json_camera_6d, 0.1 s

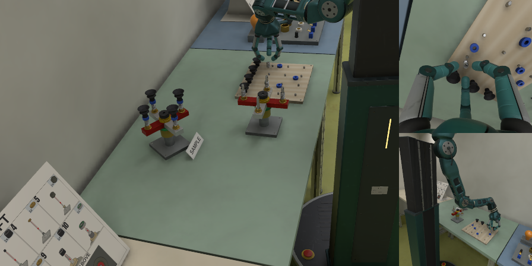R 262 -295 1734, 12 80 59, -23 60 -77, 31, tips 0 -24 152, 21 12 152, -20 12 152. Base. Camera 877, -12 -80 -59
{"arm": {"position": [0.262, -0.295, 1.734], "rotation": [0.966, 0.044, -0.254, -0.230, 0.596, -0.770], "gripper": 0.031, "thumb": [0.000, -0.024, 0.152], "index": [0.021, 0.012, 0.152], "middle": [-0.020, 0.012, 0.152]}, "base": [0.000, 0.000, 0.000]}

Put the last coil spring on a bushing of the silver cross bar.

{"arm": {"position": [0.262, -0.287, 1.738], "rotation": [0.966, 0.044, -0.254, -0.229, 0.596, -0.770], "gripper": 0.022, "thumb": [0.000, -0.019, 0.152], "index": [0.017, 0.010, 0.152], "middle": [-0.016, 0.010, 0.152]}, "base": [0.000, 0.000, 0.000]}
